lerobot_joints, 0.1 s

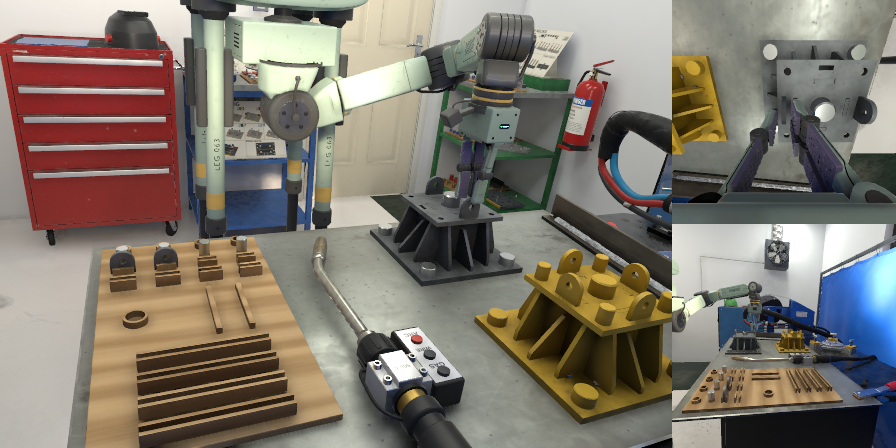R joints -87 107 72 108 69 101 65, 609 218 157, 0 0 -100, -100 1 0, 17. Torso joints 591. Base. Camera 1265 -314 432, -84 36 -40, 36 93 8
{"j1.pos": -86.7, "j2.pos": 106.5, "j3.pos": 72.4, "j4.pos": 107.8, "j5.pos": 68.6, "j6.pos": 101.2, "j7.pos": 64.8, "grip.pos": 14, "t1.pos": 590.9, "forward.pos": 0.0, "left.pos": 0.0, "turn_left.pos": 0.0}

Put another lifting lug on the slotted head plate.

{"j1.pos": -85.6, "j2.pos": 109.0, "j3.pos": 69.6, "j4.pos": 107.9, "j5.pos": 65.2, "j6.pos": 102.7, "j7.pos": 62.0, "grip.pos": 17, "t1.pos": 590.8, "forward.pos": 0.1, "left.pos": 0.0, "turn_left.pos": 0.0}
